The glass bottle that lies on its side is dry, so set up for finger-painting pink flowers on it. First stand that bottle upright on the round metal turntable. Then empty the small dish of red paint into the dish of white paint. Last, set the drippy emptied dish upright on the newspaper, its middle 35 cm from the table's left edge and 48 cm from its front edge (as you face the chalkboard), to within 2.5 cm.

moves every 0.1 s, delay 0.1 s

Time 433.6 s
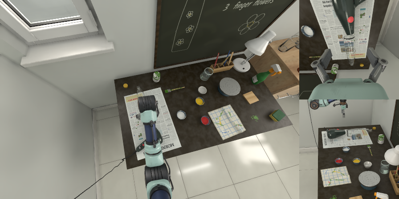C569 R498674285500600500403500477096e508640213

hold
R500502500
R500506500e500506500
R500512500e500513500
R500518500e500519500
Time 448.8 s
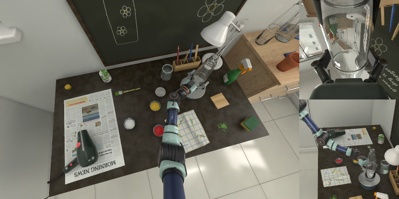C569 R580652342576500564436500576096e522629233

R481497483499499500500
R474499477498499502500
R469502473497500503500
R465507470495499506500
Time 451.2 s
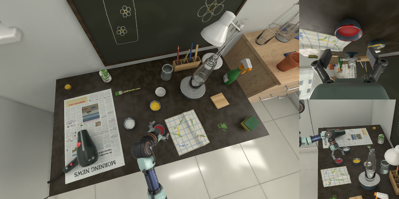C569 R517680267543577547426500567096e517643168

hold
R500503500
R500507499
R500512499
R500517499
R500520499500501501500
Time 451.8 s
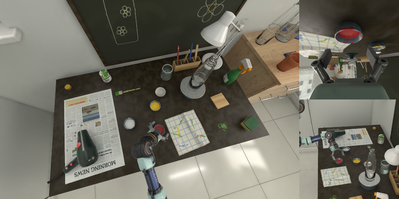C569 R517683267543577547426500567096e517643168

R500520499
R500516500
R500512500
R500509500
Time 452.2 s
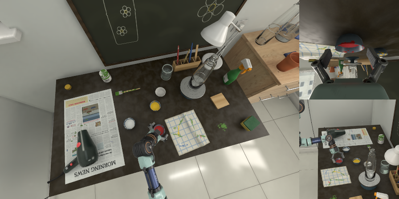C569 R517691267543578546426500568096e517643168

R500506500
R500503500
hold
hold
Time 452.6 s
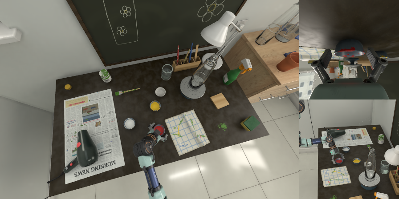C569 R517693267542578546426500568096e517643168

R500499500500500500460
R500500500500500500460
R500500500500500500460
R500500500500500500460
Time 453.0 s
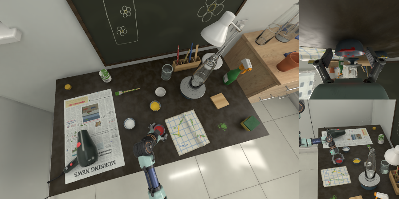C569 R517693267542578546426500568086e517643168

R500500500500500500460
R500500500500499500490
R500500500500500500490
R500500500500500500490
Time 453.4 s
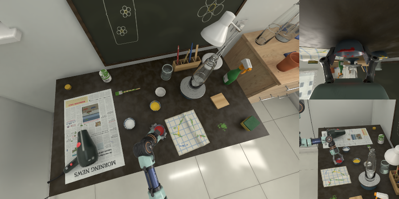C569 R517693267542578547426500567074e517643167

hold
hold
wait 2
R500497500
R500493500
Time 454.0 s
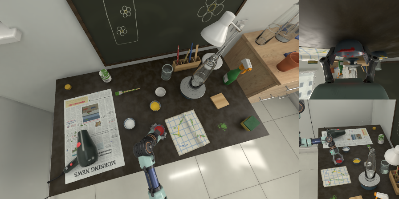C569 R517693267542578547426500567074e517643167

R500486500
R500482500
R497478501
R492478501
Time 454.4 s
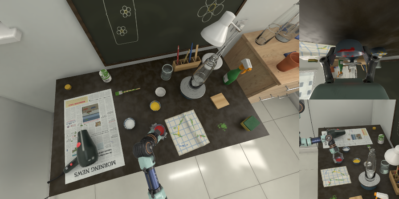C569 R517688267542578547426500567074e517643167

R483482502
R473487503
R462493504
R455498504499500500500
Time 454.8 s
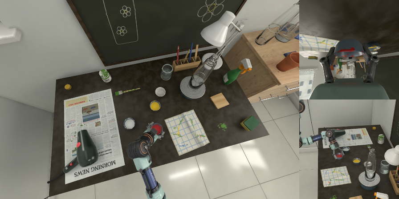C569 R511681267542578547426500567074e518644171

R450499504
R449498504
R448496504
R449495504
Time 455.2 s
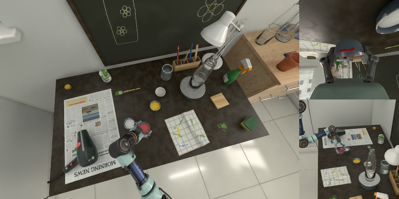C569 R491680269543578546426501567074e513645182

R450495504
R455496503
R464496502
R473497502
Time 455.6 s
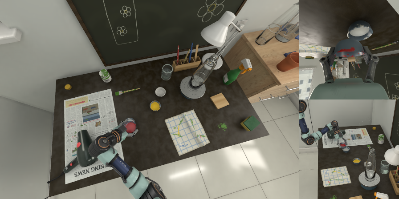C569 R470678270543578546426501567074e502644193

R483498502
R491499501
hold
hold
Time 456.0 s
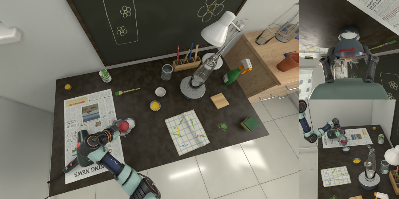C569 R462677271542578546426500567074e496642196

R500500500
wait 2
R500500500499501501500
R500501500497502503500
R499502501494502506500
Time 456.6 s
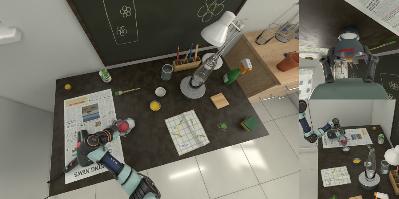C569 R462677271542579545427500568074e496642197

R499502501491503509500
R499503501488504511500
R499504500487505513500
R499504501487505514500
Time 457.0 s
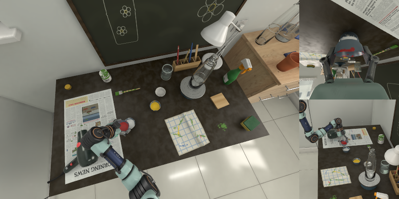C569 R461678271532589531430500571074e495642199

R500504501487506514500
R500504502487505514500
R500503502488505514500
R501502502489505514500
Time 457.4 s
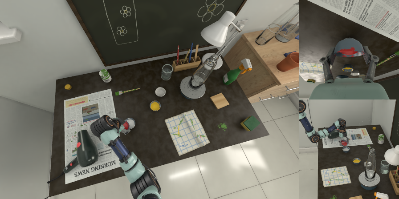C569 R461680271514598511436500576074e496641204

R501502503489505514500
R501501503489505514500
R501500502490504514500
R501499502491504513500
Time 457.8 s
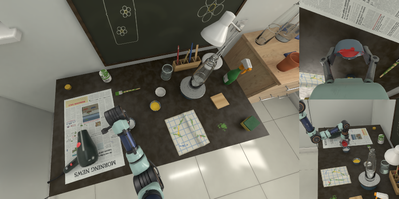C569 R461681273494600495441500581074e499640208

R502499502491504513500
R502499503491505514500
R503499503491505514500
R503500503491504514500
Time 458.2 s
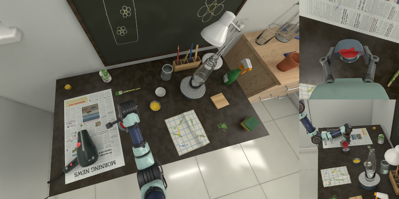C569 R462680273474595484447500585074e502640212

R503500503491504514500
R503499503492504514500
R503499503493504514500
R503499503493505515500
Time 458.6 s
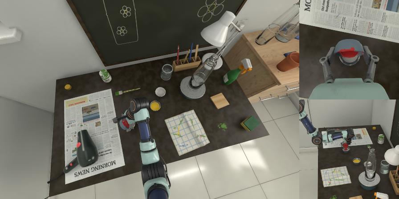C569 R463680275454585474452500588074e505639215

R504499503493505514500
R504499502493504515500
R504499502493504515500
R504499502493504515500
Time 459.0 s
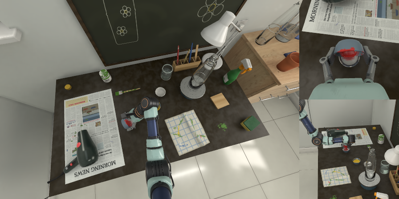C569 R465680276435570470457500590074e509638217

R505499503494504514500
R505499503494505514500
R505499502494505514500
R504499501494504514500
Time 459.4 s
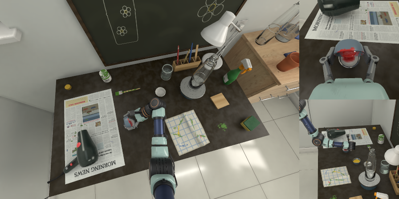C569 R467679277420552469464500593074e512637219

R503499501495503513500
R503499501496503511500
R503499501497503509500
R503500501497502508500
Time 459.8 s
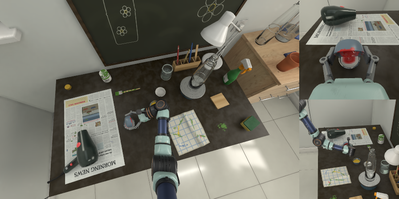C569 R468679277411535470468500595074e515636222

R503500501498502507500
R502499501499502506500
R501500500499501505500
R501500500498501504500
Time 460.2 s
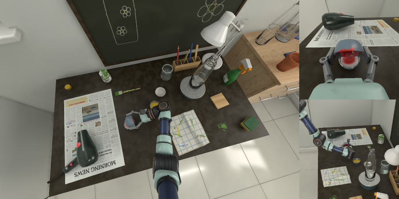C569 R469679278407524472471500596074e516635224

R501499501498501504500
R501499500499501504500
R501500500499501504500
R501500500
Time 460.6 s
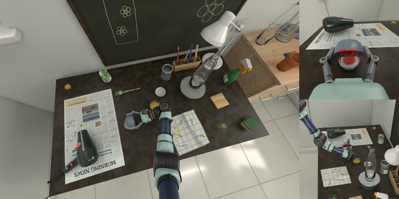C569 R470679278405518473472500596074e517634225

hold
R500500500500500501500
R500500500
hold
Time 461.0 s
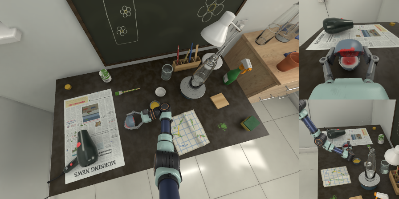C569 R470679278405516473473500596074e517634226

hold
hold
hold
hold
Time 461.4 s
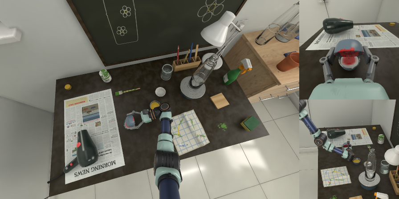C569 R470679278405516473473500596074e517634226

hold
hold
hold
hold
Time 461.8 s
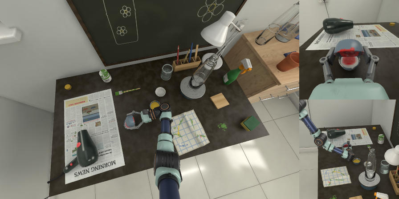C569 R470679278405516473473500596074e517634226

hold
hold
hold
hold
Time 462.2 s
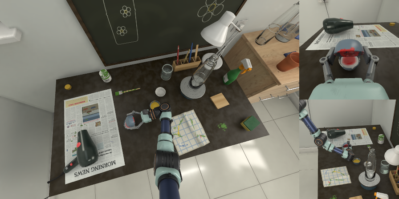C569 R470679278405516473473500596074e517634226

hold
R499500500500500498500
R499500499501499495500
R497500499503498492500
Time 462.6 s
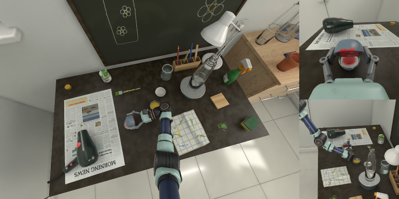C569 R470679278405518473473500596074e517634226

R496501499504498489500
R495501499505497486500
R495501498505496484500
R494501498506496483500
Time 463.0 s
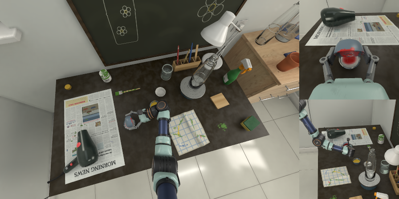C569 R468679277411536471469500595074e515636221

R495501498506496482500
R495501498506496482500
R495501498507496483500
R495501498507496483500
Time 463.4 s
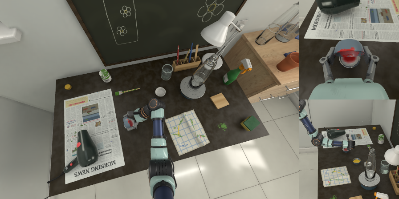C569 R466680276426560471463500593074e512638218

R495501497507496483500
R495500497508496483500
R495500497508496483500
R496501497508496483500
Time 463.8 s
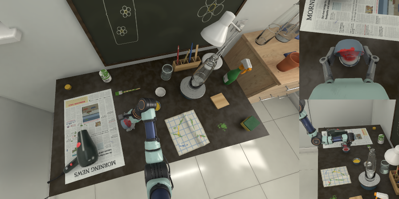C569 R464680275445580475458500591074e508639215

R496500498508496483500
R497499498508496484500
R496499497509496484500
R497499497509496484500
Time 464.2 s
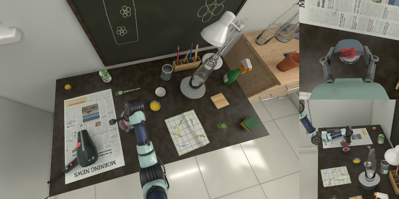C569 R462680274468593483453500588074e504640212

R497498497509495484500
R497498499509495484500
R496498500509495485500
R493498504509493486500
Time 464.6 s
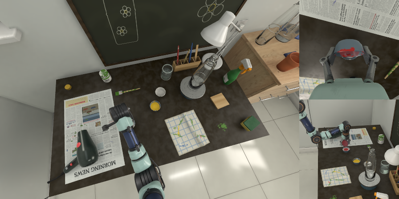C569 R461679273491599494447500585074e500640210

R490499510509491487500
R486501517508488490500
R483502522507486492500
R480502526507484493500
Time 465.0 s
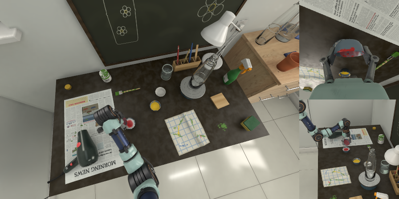C569 R456680278508599506435501576074e494638211

R479502528507483494500
R478503529507483495500
R478503529508483496500
R478503528508482496500
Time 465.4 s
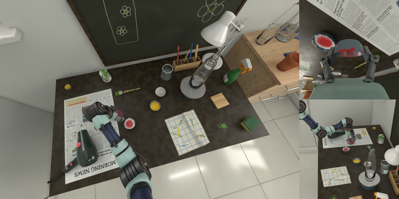C569 R448681290515597519419501559074e486634218

R478503527508482496500
R478504526509482497500
R478505523509482498500
R478506518509483498500
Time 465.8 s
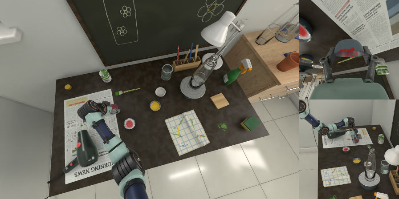C569 R439682301514593534407501536074e480629222

R478506515509483499500
R478507514509483500500
R479508514509483500500
R477507514509482500500
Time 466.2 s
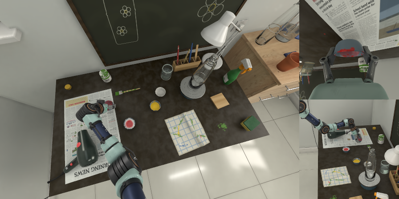C569 R429685308506588548401501512074e477627223

R477506513509483501500
R479507512508484501500
R482508511508485502500
R486509509506488502500
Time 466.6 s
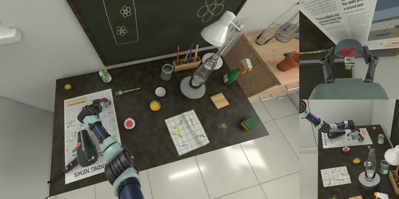C569 R420688313494581558401501488074e474625224

R491510507504492502500
R494509504502496501500
R498508501
R500507500500499500500
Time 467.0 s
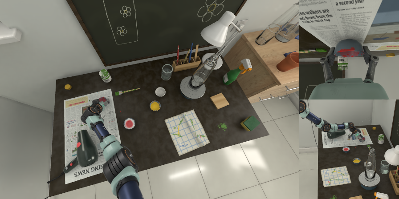C569 R416692316487578561402501478074e473624226

R500505500
hold
hold
hold
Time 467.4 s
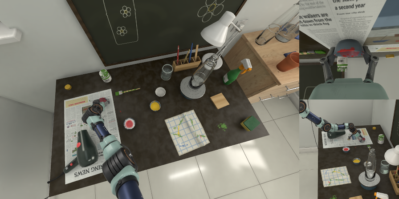C569 R416693316486578561403500477074e473623226

R501502499500501500522
hold
hold
hold
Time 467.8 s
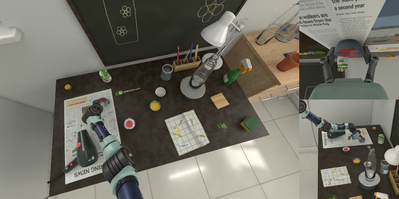C568 R416693316486578561403500478074e473623226

hold
hold
hold
hold
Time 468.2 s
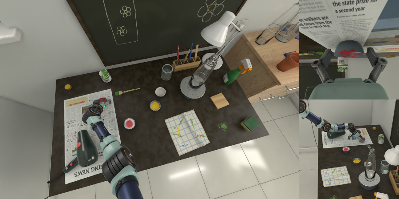C569 R416694316486578561403500478096e473623226

hold
R500497501
R500493500
R500486499
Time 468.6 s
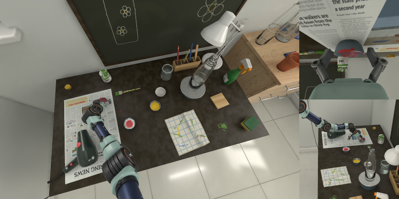C569 R416693316486578561403500478096e473623226

R501480497
R502473494
R502469491
R502469488
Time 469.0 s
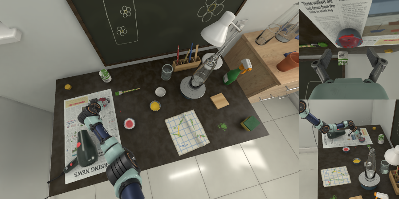C569 R417683314486578561403500478096e476627223

R503471487
R503478489
R502485492
R501493496
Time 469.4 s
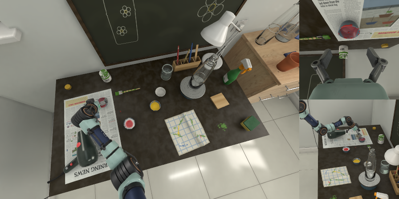C569 R418672309486578561403500478096e479631218

R500498499
hold
hold
hold
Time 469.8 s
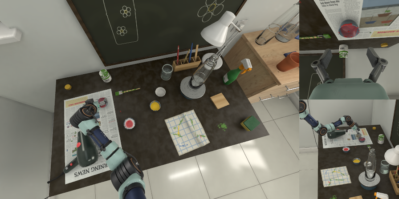C569 R418671308486578561403500478096e479631218

hold
hold
hold
hold
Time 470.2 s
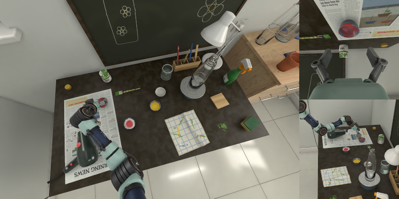C569 R418671308486578561403500478096e479631218

hold
hold
hold
hold
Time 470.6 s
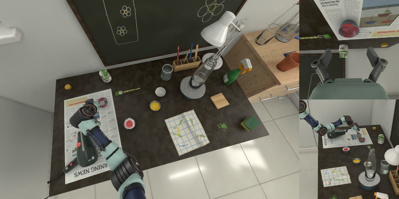C569 R418671308486578561402500478096e479631218

hold
hold
hold
hold
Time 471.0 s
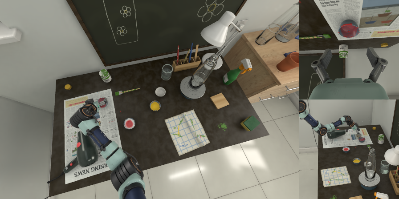C569 R418671308486578561402500478096e479631218

hold
hold
hold
hold
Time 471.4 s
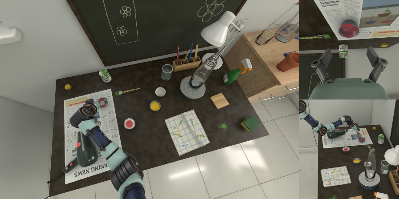C569 R418671308486578561402500478096e479631218

done
